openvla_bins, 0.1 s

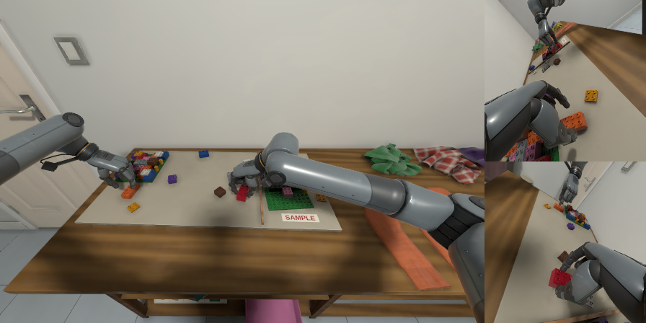R 3 102 574, 0 79 61, -87 -30 38, 14, tips 16 26 123, 25 69 125, 6 44 68, -13 40 60. L -426 83 614, 0 79 61, -99 7 -9, 26, tips 16 -17 123, 26 -76 125, 6 -44 75, -13 -40 66. Base. Head 3 38. Camera 505, 0 -79 -61

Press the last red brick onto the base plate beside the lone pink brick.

145 127 128 127 118 121 0 128 128 128 128 128 128 128 128 127 128 128 128 128 128 128 128 128 128 70 128 128 128 128 128 128 128 128 128 128 128 128 128 128 128 128 128
